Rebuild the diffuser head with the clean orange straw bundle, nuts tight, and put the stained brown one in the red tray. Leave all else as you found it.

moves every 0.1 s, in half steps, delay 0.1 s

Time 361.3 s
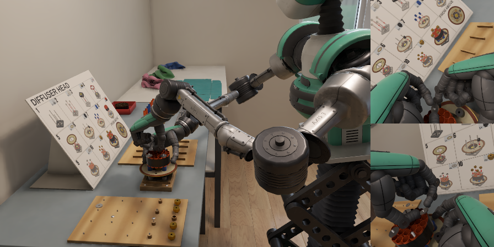C520 R478604461491549413400499509047t518505624i515589626m506544574r490540566l479539559e557580568 L471596459500600500586500449005t518468607i519441608m506455564r490458558l479459552e540565379

hold
Ri499499500 Li500501500m500500499r500501500l500500501
Rt498501500 Lt500501500i500499500r500500499l500499499
Lt500502500i500498500
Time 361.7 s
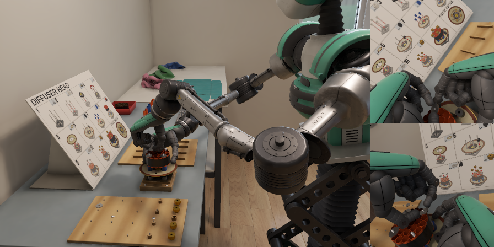C520 R478604461491549413400499509046t518505625i515588626m506544574r490540566l479539559e557580569 L471596459500600500586500449005t517468607i518441608m506456565r490459559l478459553e540565379

Lt500503500i500497500
Lt500505500i499494500m500500503r500500502l501501502
Lt500503500m500500506r500501504l501502503
Ri498500499 Lm500500506l500501502
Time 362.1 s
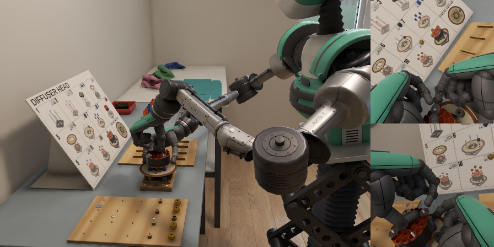C520 R478604461491549413400499509046t518505625i515589626m506544574r490540566l479539559e557580568 L471596459500600500586500449011t517472607i518436608m506456566r490459559l479459553e540565379

Lm500500506l500500502
Lm500501504r500500502l500500502
hold
Rt497500499 Lm500500502r500500502l500500502
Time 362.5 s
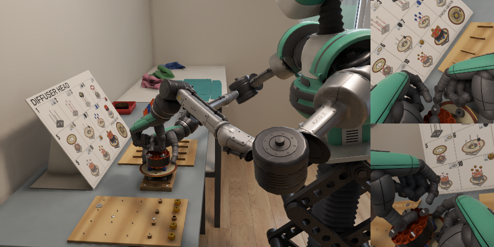C520 R478604461492549413400499509046t518505625i515589625m506544574r490540566l479539559e557580568 L471596459500600500586500449012t517473607i517434608m506457573r490459563l478460557e540565379

Lr500500502l500500502
Ri498499500 L500496500
L500474500r500500502
Rt498500500 L495450496500498500500l501500501
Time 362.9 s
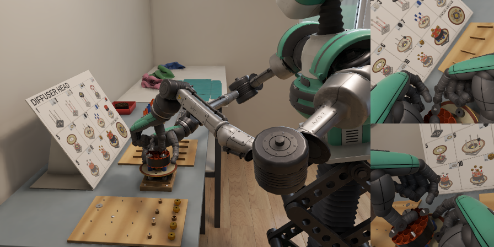C520 R478604461492549413400499509047t518505624i515589625m506544574r490540566l479539559e557580568 L472595459500600500586500449013t517473607i517434608m506456574r490459564l478460558e540565379

L477450475500492500500
L456466447500484500500
Rt498501501 L440484428500476500500l500501501
L435496422500474500500
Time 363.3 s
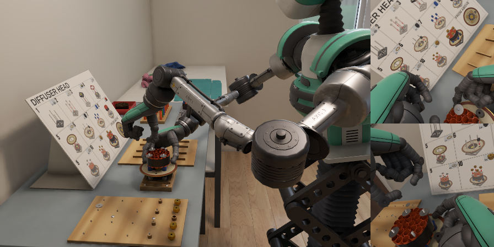C520 R478604461492549413400499509047t518505624i515589625m506544574r490540566l479539559e557580568 L464586450500600500591500458013t517473607i517434608m506456574r490459566l479461559e539561377

Ri498499501 L434502420500474500500
L434504420500474500500
L434508420500472500500
Rt499500500 L435518422499474502500
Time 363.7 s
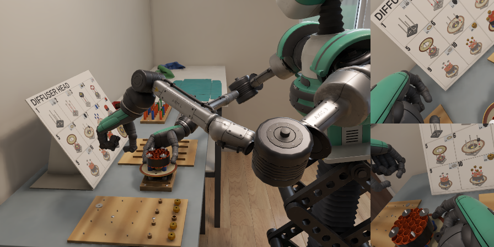C520 R478604461491549413400499509046t518505625i515589626m506544574r490540566l479539559e557580569 L452587436501600500597500474013t517473607i517434608m506456574r490459566l479461560e539560377

L443538431499476502500
L456560444499480502500e500506503
Rt498500499i498500499 L473582467
L489590485500496500500
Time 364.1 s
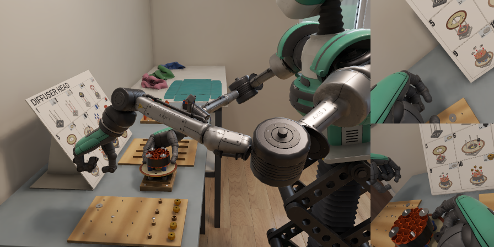C520 R478604461491549413400499509046t518505625i515588626m506544574r490540566l479539559e557580568 L441598422500600500599500490013t517473607i517434608m506456574r490459566l479461560e539561378

L497582497
L500562500
L502534501499500502500
hold
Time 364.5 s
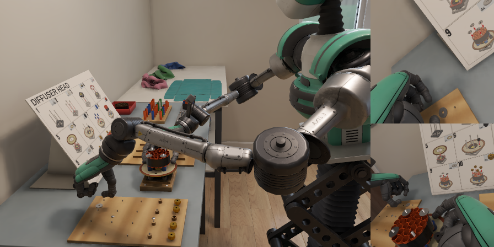C520 R478604461492549413400499509046t518505624i515589625m506544574r490540566l479539559e557580568 L441611421501600500600499490013t517473607i517434608m506456574r490459566l479461560e540565379

hold
Rt497500500
L500502500
L499514502
Ri499499499 L497524503
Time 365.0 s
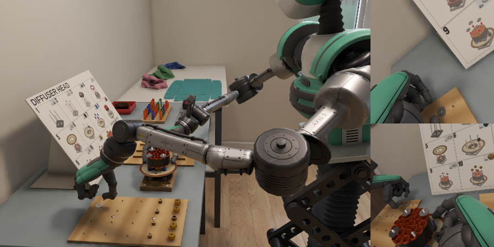C520 R478604461492549413400499509047t517505624i515589625m506544574r490540566l479539559e557580568 L441612421500600500600500490013t517473607i517434608m506456574r490459566l479461560e540566379

Rt498501501 L497522503
L499514502
L499512502
Rt498501500 L499512502
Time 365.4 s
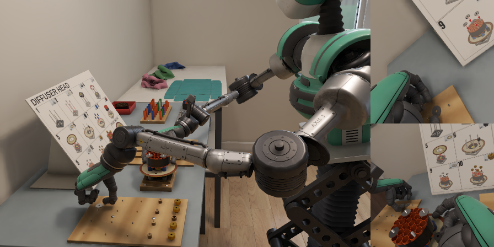C520 R478604461492549413400499509047t518505625i515589625m506544574r490540566l479539559e557580568 L441616422500600500600500490013t517473607i517434608m506456574r490459566l479461560e540567380

L500512500
Ri498499501 L500510500
hold
Rt498500500 L502506501
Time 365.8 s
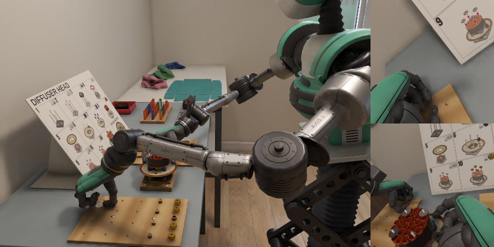C520 R478604461492549413400499509046t518505625i515589625m506544574r490540566l479539559e557580568 L441618422500600500600500490012t517473607i517434607m506456574r490459566l479461560e540568380

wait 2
L500502500
Lt500497500i500502501
L500500500t500495500i500505501
hold
Li501505500
